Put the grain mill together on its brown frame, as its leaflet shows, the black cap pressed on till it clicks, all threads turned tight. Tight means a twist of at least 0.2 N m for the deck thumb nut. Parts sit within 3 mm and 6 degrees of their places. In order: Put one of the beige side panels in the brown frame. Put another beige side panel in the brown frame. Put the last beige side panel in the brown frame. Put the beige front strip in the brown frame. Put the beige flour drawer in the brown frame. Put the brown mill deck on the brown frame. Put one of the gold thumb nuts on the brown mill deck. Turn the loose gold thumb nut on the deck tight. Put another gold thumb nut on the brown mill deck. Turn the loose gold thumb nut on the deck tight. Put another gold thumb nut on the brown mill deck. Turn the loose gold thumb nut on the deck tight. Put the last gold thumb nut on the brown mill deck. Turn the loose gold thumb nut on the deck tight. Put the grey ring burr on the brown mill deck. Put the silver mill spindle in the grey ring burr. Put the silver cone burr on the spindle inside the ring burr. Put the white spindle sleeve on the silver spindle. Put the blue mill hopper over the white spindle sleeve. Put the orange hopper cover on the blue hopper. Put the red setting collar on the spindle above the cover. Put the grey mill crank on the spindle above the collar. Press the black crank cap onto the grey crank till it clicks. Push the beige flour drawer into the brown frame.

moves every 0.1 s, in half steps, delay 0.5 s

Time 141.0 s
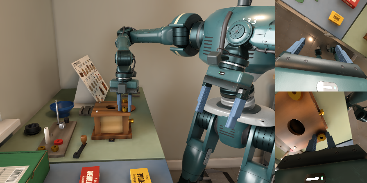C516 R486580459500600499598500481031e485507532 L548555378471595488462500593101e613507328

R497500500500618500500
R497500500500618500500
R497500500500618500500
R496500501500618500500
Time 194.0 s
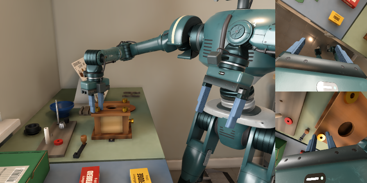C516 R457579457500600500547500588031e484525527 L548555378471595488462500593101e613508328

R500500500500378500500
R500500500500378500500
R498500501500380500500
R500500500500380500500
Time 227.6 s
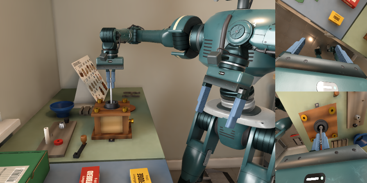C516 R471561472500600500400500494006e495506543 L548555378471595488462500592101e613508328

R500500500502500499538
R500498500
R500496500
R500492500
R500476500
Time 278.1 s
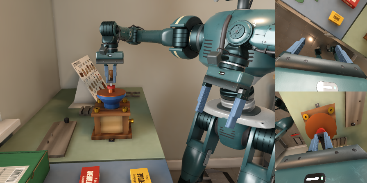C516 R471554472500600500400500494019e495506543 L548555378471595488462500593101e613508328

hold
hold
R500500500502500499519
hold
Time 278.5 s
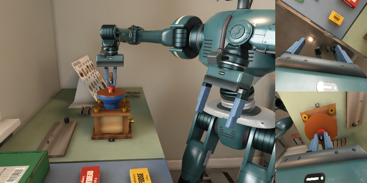C516 R471556472500600500400500494019e495507543 L548555378471595488462500593101e613508328

hold
hold
R500498500
R500484500
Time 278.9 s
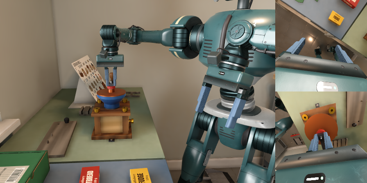C516 R471556472500600500400500494024e495507543 L548555378471595488462500593101e613508328

R497466500500502500500
R482442503500520500500
R464430509500542500500
R446454515500564500500
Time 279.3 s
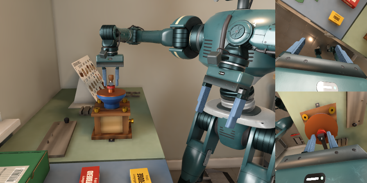C516 R471556472500600500400500494038e494507543 L548555378471595488462500592101e613508328

R433490517500578500500
R427516519500584500500
R427528519500586500500
R427536519501588502500
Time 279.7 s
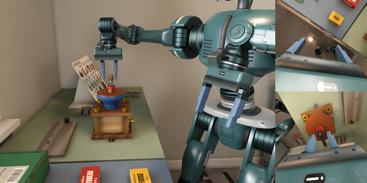C516 R467545473500600500400500509038e493506542 L548555378471595488462500592101e613508328

R426542517501586502500
R426558517501586502500
R427572519500586503500e486500481 Le499500498
R427586519500586503500e482500476 Le499500498
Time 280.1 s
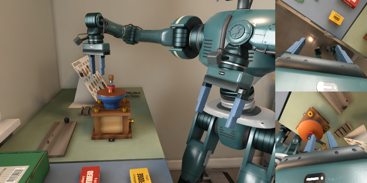C516 R451548478501600500429501570038e491506540 L548555378471595488462500593101e613508328

R429594518500586503500e475508469
R429602518501586502500e473518460
R430604517500584500500e466520448
R436600515498574501500
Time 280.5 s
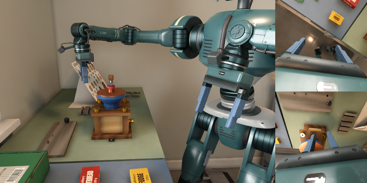C516 R437558481501600500477500597038e488507536 L548555378471595488462500592101e613508328

R447592512500560503500
R466574508501538502500
R484550502501520502500
R496524501
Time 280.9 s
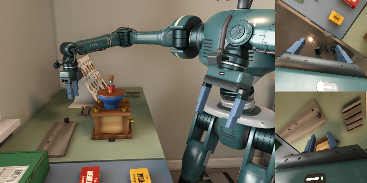C516 R422580485501600500539500592038e482509527 L548555378471595488462500592101e613509328

R498508501
hold
hold
R500522497500500500500
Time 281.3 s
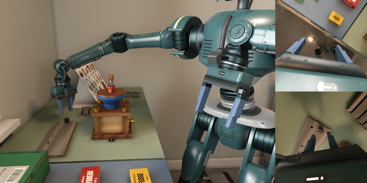C516 R414596488500600500566500575038e478515517 L548555378471595488462500592101e613508328

R500542497
R502548499
R500536500
R500520500
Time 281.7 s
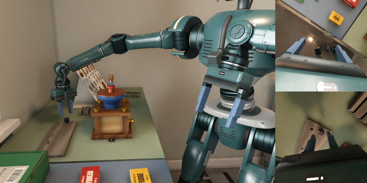C516 R414596488500600500566500575038e478515517 L548555378471595488462500592101e613508328

hold
hold
R500500500
R500500500500500500475
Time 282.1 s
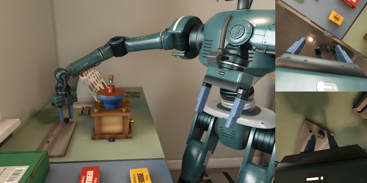C516 R414605487500600500566500575038e477519514 L548555378471595488462500593101e613508328

hold
hold
hold
hold
hold
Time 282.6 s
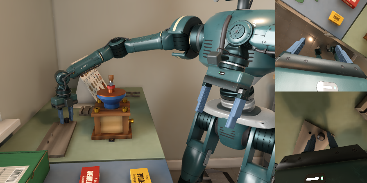C516 R414606487500600500566500575030e477520514 L548555378471595488462500592101e613508328

R500498500
R500486500
R502468499
R510436497500496500500
R524406495500490500500
R541388492500484500500
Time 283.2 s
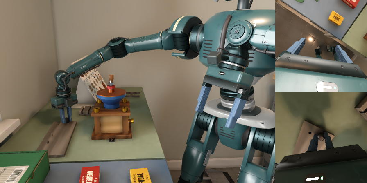C516 R414606487500600500566500575022e477520514 L548555378471595488462500592101e613508328

R558382487499478498500
R574386483499472498500
R585394480500466500500
R593400478502464499500
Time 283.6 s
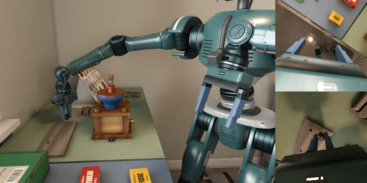C516 R415596487500600500564500577022e479514520 L548555378471595488462500592101e613508328

R598404477500462497500
R601408475500460497500
R605416474500458497500
R607434473500458497500
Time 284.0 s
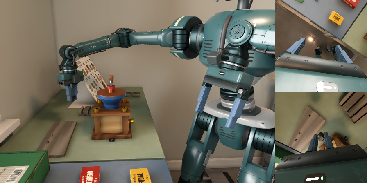C516 R428572483499600499550501587022e486508534 L548555378471595488462500592101e613509328

R605452474500458497500
R583478478500466497500
R558498484500478497500
R531506492500488497500
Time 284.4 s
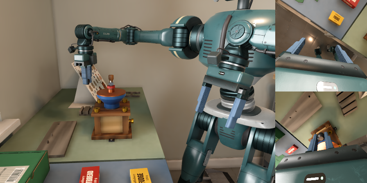C516 R452549478499600499520501598022e492506540 L548555378471595488462500592101e613508328

hold
hold
hold
hold
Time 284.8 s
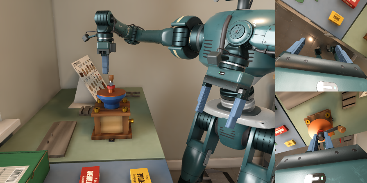C516 R470543473499600500496500600022e493506542 L548555378471595488462500592101e613508328

R499522498
R499540498498500501500
R500538500
R501524502
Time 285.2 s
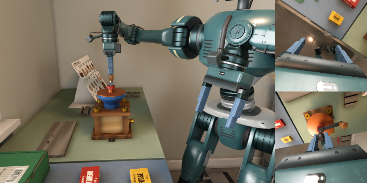C516 R471544473500600500494500600022e494506542 L548555378471595488462500593101e613508328

hold
R500504500
hold
hold
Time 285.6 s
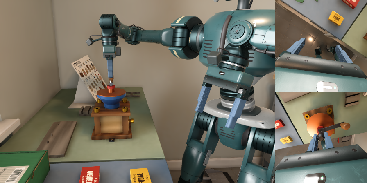C516 R471549473500600499494501600022e495506543 L548555378471595488462500593101e613508328

R500502497
R501506494
R502512496
R502516499
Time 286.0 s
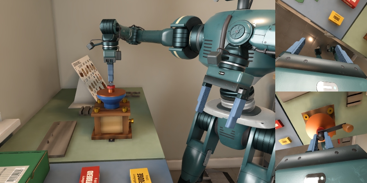C516 R471551473500600499494501600022e495506544 L548555378471595488462500592101e613508328

R500522500
R500528500
R501530502
hold
hold
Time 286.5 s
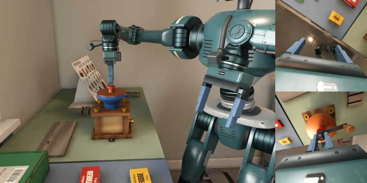C516 R471552472499600499494501600022e495506543 L548555378471595488462500592101e613508328

R500522500
R500518500
R500512500
R500506500
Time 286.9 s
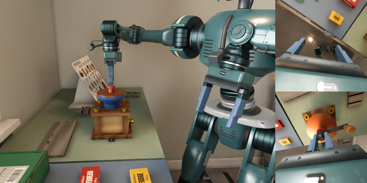C516 R471552472498600499494501600022e495506543 L548555378471595488462500593101e613509328

R500500500
R500496500
hold
R500496500
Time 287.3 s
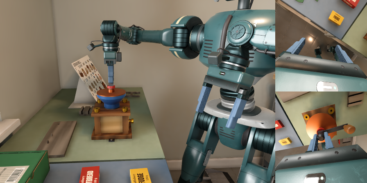C516 R471552472499600499494501600022e494507543 L548555378471595488462500592101e613509328

hold
hold
R500498497506500501500
R501498494510500500500
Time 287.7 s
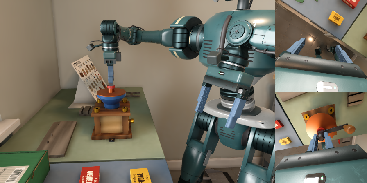C516 R471552472500600499494501600022e494507543 L548555378471595488462500592101e613509328

R500498493513500500500
R501498494511500502500
R500498500
R499500506498500501500
R499500508493500500500
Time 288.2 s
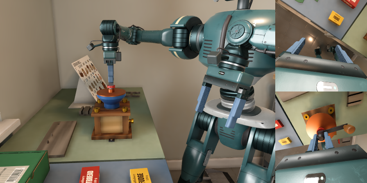C516 R471552471500600502494498600022e493506541 L548555378471595488462500592101e613508328

R499500508493500500500
R499502506
R501504502
hold
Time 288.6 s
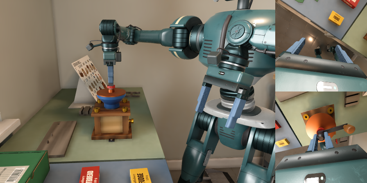C516 R471552471499600506494494600022e491506540 L548555378471595488462500592101e613508328

hold
hold
hold
hold
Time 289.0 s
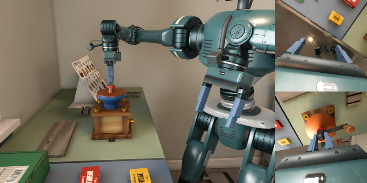C516 R471552472499600501494499600022e494506542 L548555378471595488462500593101e613508328

R498502501
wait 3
R500502500500500500537
R500500500
R500496500
